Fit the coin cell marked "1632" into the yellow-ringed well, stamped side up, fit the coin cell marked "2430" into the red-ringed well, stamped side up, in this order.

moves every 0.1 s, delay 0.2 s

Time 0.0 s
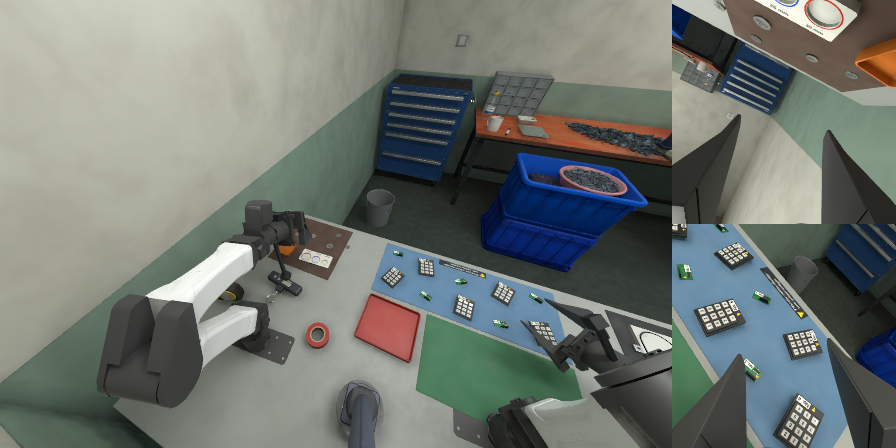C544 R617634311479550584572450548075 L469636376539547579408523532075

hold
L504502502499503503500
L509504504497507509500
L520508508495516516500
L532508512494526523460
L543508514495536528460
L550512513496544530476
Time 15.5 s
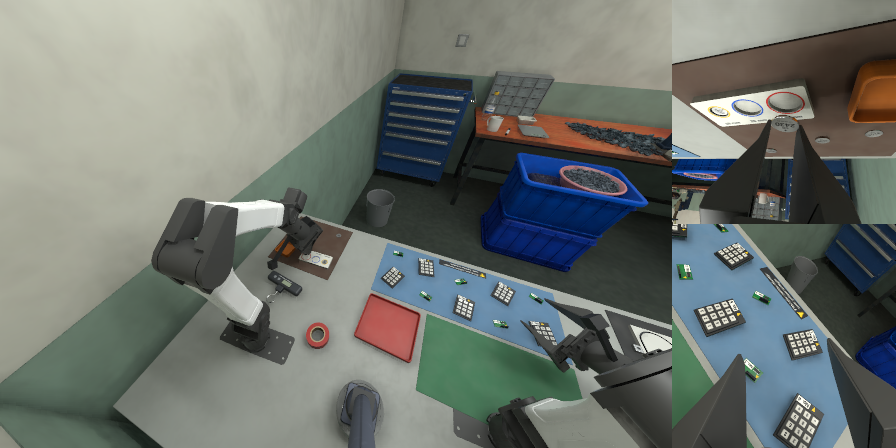C544 R617634311479550584572450548075 L473656375534588534437495577024

hold
L500507501
hold
L500506501499501500500
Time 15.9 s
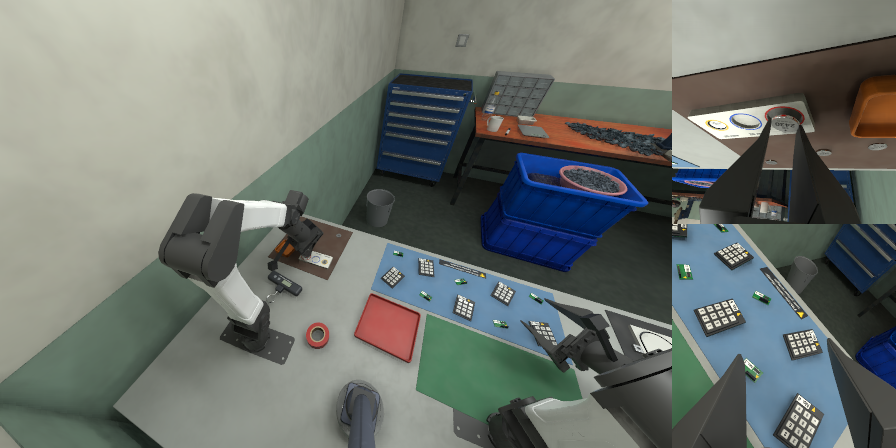C544 R617634311479550584572450548075 L472659374533589530438497578024

hold
hold
L498505496497501501500
L497504492496501501500
L497504490
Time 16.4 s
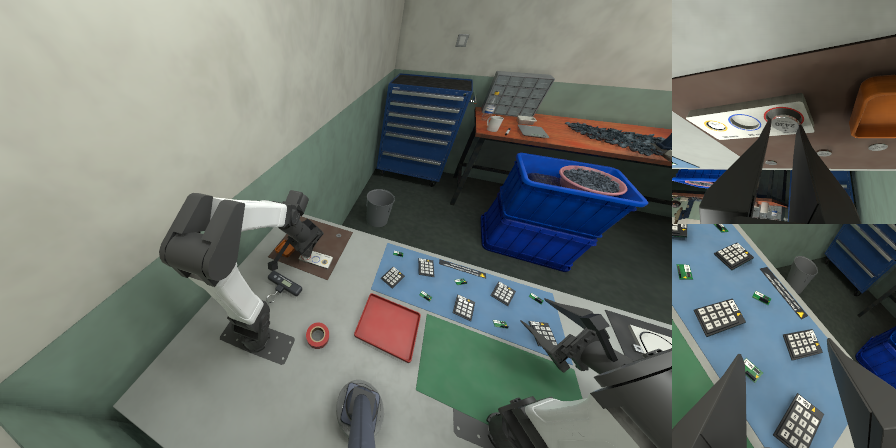C544 R617634311479550584572450548075 L472659374533589530438497578024

L497504490495501501500
L497504490
hold
hold
L498504493497501501500
L498504495
hold
L498504495498500500500
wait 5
L499504495498501500503
hold
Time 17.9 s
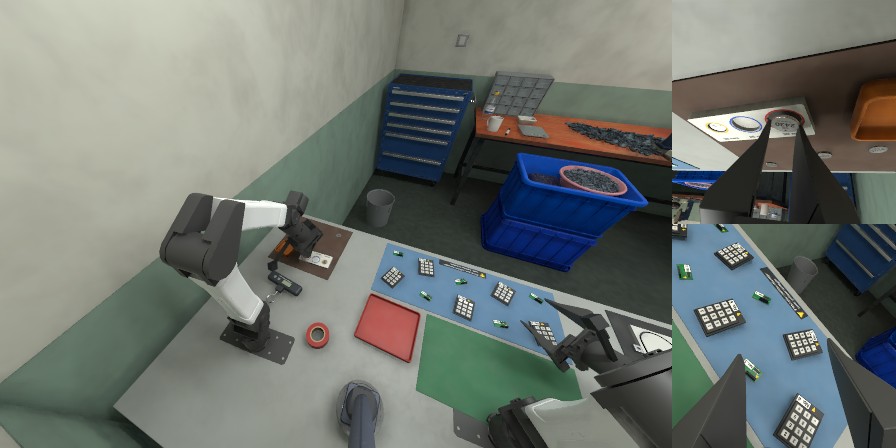C544 R617634311479550584572450548075 L472659374533590530438497578024

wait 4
L498487499500498501500
L496470501501496501500
L491449498501493502500
L485430496501491502533
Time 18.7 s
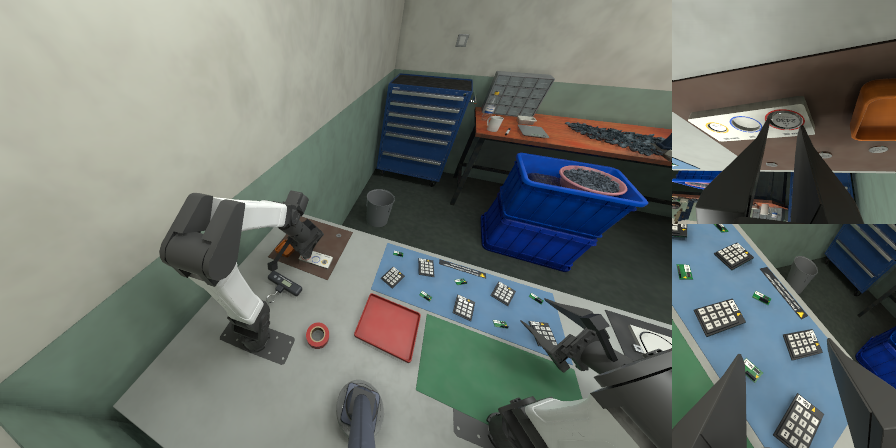C544 R617634311479550584572450548075 L472659374533590529438497578027

L479421491501491503500
L472427482499492504500
L469444474495493505500
L471461470
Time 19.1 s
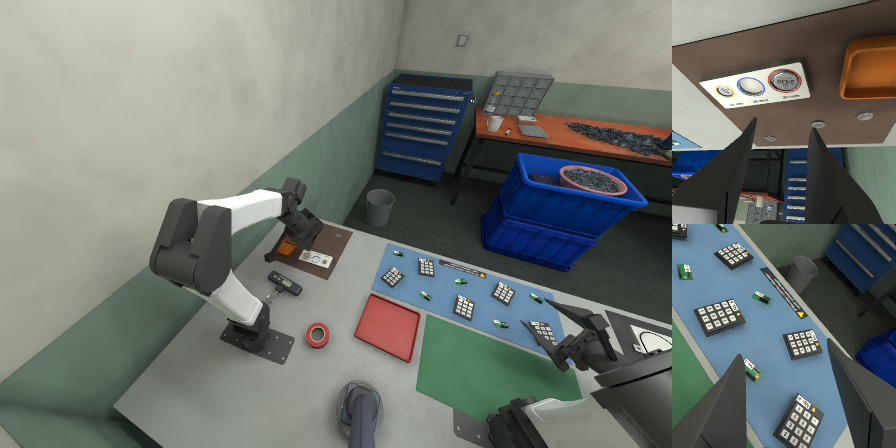C544 R617634311479550584572450548075 L471641375532588535434494575060

L477476473
L483484480495498504500
L489488487
L492489493
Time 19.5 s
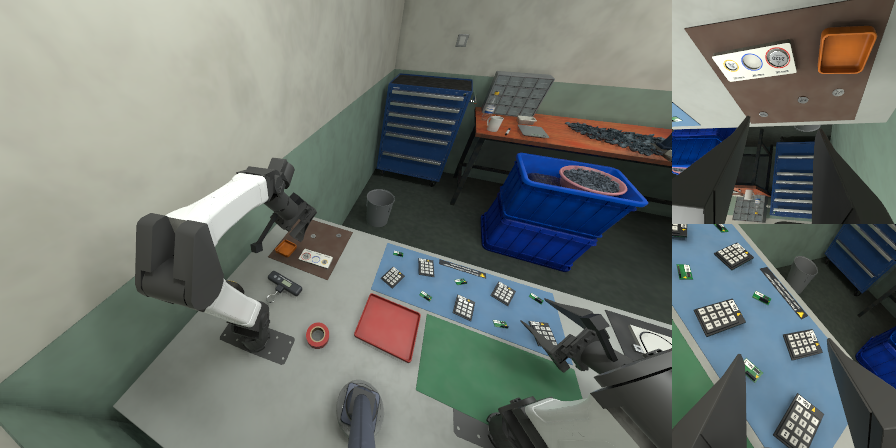C544 R617634311479550584572450548075 L465631371528590533430495572060

hold
hold
hold
hold
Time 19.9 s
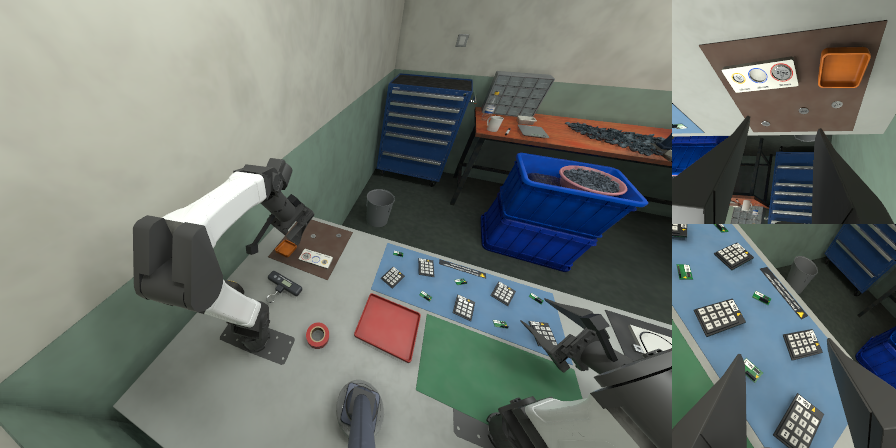C544 R617634311479550584572450548075 L463631367527592529430498571060

hold
hold
hold
hold
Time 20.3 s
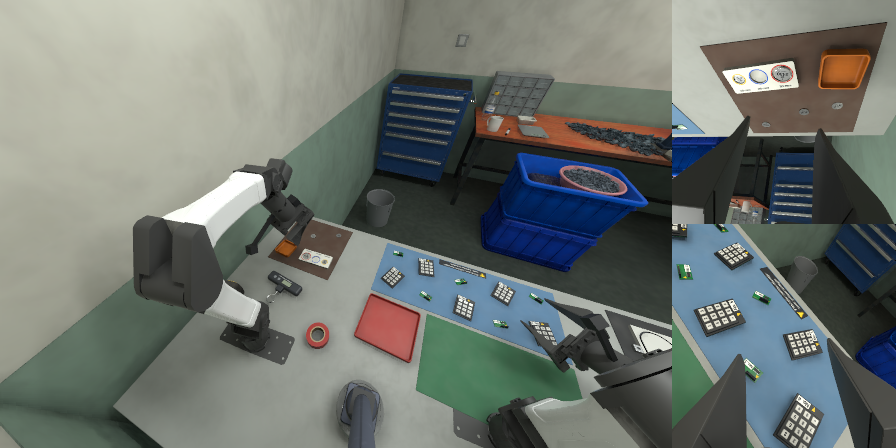C544 R617634311479550584572450548075 L463631367527592529430498571060

hold
hold
hold
hold
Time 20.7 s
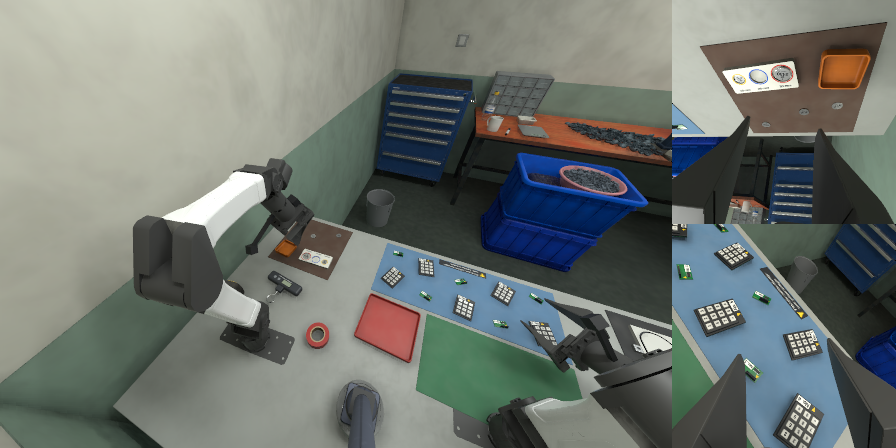C544 R617634311479550584572450548075 L463631367527592529430498571060

done
